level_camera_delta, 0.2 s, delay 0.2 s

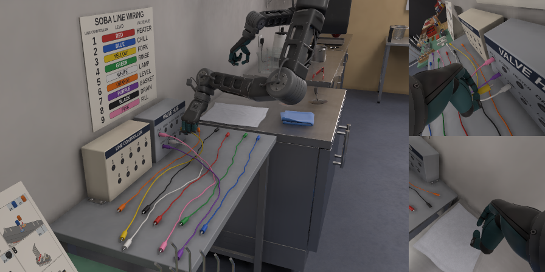R 177 407 1867, 20 98 -5, -95 21 22, 4, tips 17 33 106, 18 61 108, 6 43 74, -10 40 66. L -60 568 1389, -8 97 23, 45 -17 87, 0, tips 17 -37 107, 19 -53 108, 7 -45 62, -10 -43 55. Base. Camera 672, 0 39 92, 100 0 0

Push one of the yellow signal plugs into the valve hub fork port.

R500500500500500500501t500500500i499500500m500500500r500500500 L472503493500485497500t501493496i501507496m500500500r500501501 B500500500
